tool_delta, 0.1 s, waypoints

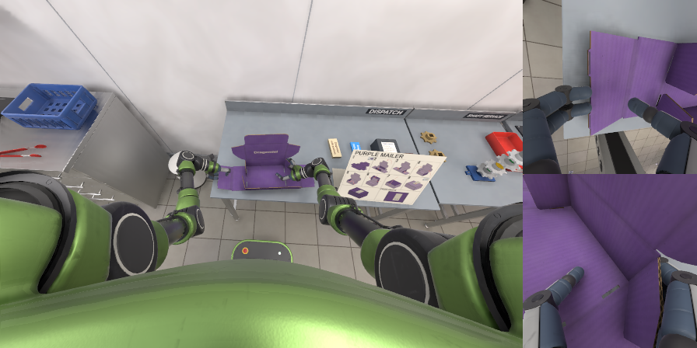R 121 912 494, -64 51 57, 48 -32 82, 75, tips 0 -46 145, 12 46 146, -12 47 146. L -222 904 433, 29 95 4, 95 -30 3, 45, tips 0 32 129, 12 -30 130, -12 -30 130. Base. Camera 944, 0 90 44, 100 0 0

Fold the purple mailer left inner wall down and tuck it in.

R496496504498499499499t500496500i500494500m500498500 L500512496498504501484t500500500i500508498m500509499 B500500500
